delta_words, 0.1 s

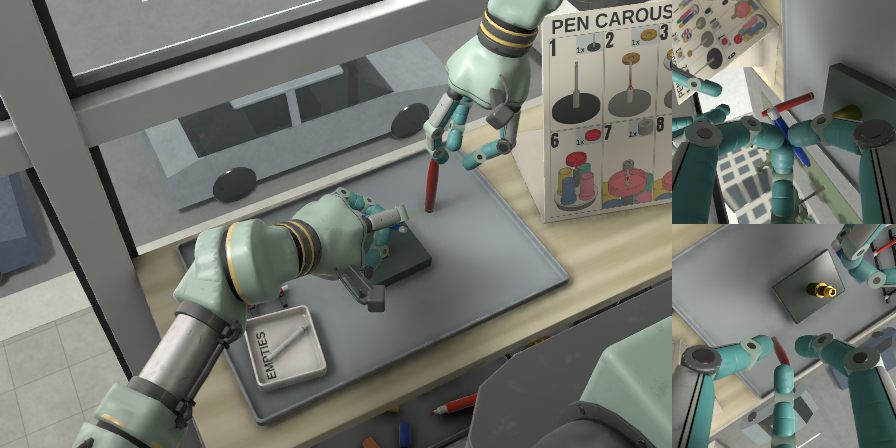R 130 661 648, -24 96 -12, -82 -13 56, 22, tips 0 -19 147, 16 10 147, -17 9 147. L 47 706 578, 65 46 60, -8 83 -56, 3, tips 0 12 133, 7 -5 133, -6 -5 134. Base. Camera 832, -2 78 63, 100 2 0

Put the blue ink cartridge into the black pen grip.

R right 0 tipaway 0 open 1t500500501i500500500m500500500 L left 6 up 9 away 12 tipnear 8 ccw 8 tipright 20 close 3t500492495i490507491m510507491 B500500500
